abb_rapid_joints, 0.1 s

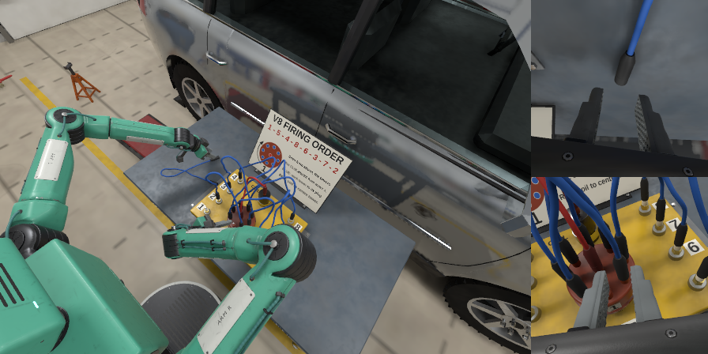R joints 112 3 -119 129 55 -99 -36, 483 -24 193, 79 -23 -56, -27 -96 0, 22. L joints 98 53 -123 90 -102 34 -152, 718 350 63, 51 -17 -85, 31 95 0, 32. Torso joints 699. Base. Camera 305 -279 1023, 43 30 -85, 64 -76 6
T_ROB_R: MoveAbsJ [112.1,3.3,-118.6,128.6,55.5,-99.5,-36.2], vmax, fine, tool0;
T_ROB_R: g_MoveTo 22.4;
T_ROB_L: MoveAbsJ [98.0,52.7,-122.5,90.4,-101.6,33.7,-151.7], vmax, fine, tool0;
T_ROB_L: g_MoveTo 32.4;
Set_torso [698.9];
Set_base [0.0,0.0,0.0];

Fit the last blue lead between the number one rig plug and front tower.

T_ROB_R: MoveAbsJ [112.0,3.3,-118.6,128.7,55.4,-99.5,-36.1], vmax, fine, tool0;
T_ROB_L: MoveAbsJ [96.7,53.0,-122.3,89.9,-102.0,31.0,-153.4], vmax, fine, tool0;
